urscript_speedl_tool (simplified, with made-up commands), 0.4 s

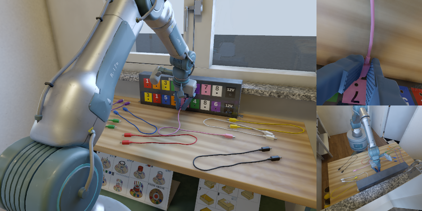R 84 415 924, -1 94 34, -92 -14 37, 10. Base. Camera 460, -1 40 91, 100 3 0

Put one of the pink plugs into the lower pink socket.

speedl(in_tool([-0.034, -0.004, 0.014, 0.00, 0.02, 0.01]), a=5)
rq_move(254)
set_base([0.000, 0.000, 0.000])
